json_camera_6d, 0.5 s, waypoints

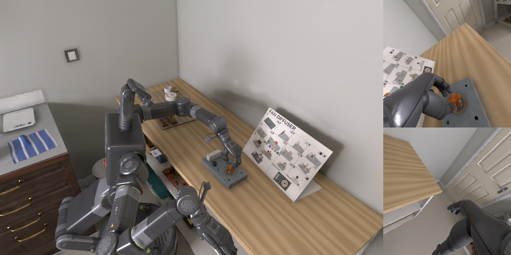R 88 403 887, 1 81 59, 87 28 -40, 96, tips 15 -12 123, 21 106 124, 4 106 125, -13 107 122, -28 104 102. L 201 188 1336, 1 81 59, -75 -38 53, 21, tips 15 -28 125, 24 -64 125, 6 -64 125, -10 -41 64, -21 -40 57. Base. Camera 1033, -1 -81 -59
{"right": {"position": [0.088, 0.403, 0.887], "rotation": [0.492, -0.519, 0.699, 0.870, 0.284, -0.402], "gripper": 0.096, "thumb": [0.015, -0.012, 0.123], "index": [0.021, 0.106, 0.124], "middle": [0.004, 0.106, 0.125], "ring": [-0.013, 0.107, 0.122], "little": [-0.028, 0.104, 0.102]}, "left": {"position": [0.201, 0.188, 1.336], "rotation": [-0.656, 0.451, -0.605, -0.755, -0.384, 0.532], "gripper": 0.021, "thumb": [0.015, -0.028, 0.125], "index": [0.024, -0.064, 0.125], "middle": [0.006, -0.064, 0.125], "ring": [-0.010, -0.041, 0.064], "little": [-0.021, -0.040, 0.057]}, "base": [0.000, 0.000, 0.000]}

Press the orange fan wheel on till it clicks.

{"right": {"position": [0.088, 0.403, 0.887], "rotation": [0.492, -0.519, 0.699, 0.870, 0.284, -0.402], "gripper": 0.096, "thumb": [0.015, -0.012, 0.123], "index": [0.021, 0.106, 0.124], "middle": [0.004, 0.106, 0.125], "ring": [-0.013, 0.107, 0.122], "little": [-0.028, 0.104, 0.102]}, "left": {"position": [0.201, 0.184, 1.336], "rotation": [-0.656, 0.451, -0.605, -0.755, -0.384, 0.531], "gripper": 0.013, "thumb": [0.015, -0.034, 0.125], "index": [0.024, -0.060, 0.125], "middle": [0.006, -0.061, 0.126], "ring": [-0.010, -0.041, 0.066], "little": [-0.021, -0.040, 0.059]}, "base": [0.000, 0.000, -0.001]}
